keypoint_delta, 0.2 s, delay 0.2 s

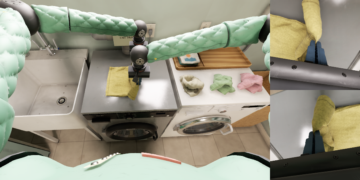R 20 605 450, 0 100 0, -100 0 -1, 3. L 21 604 654, 0 100 0, 100 0 0, 3. Base. Head 0 56. Camera 723, 0 83 55, 100 0 0

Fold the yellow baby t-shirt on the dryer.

R542538500495499499504499500 L540538501496499501505499501 B500500500
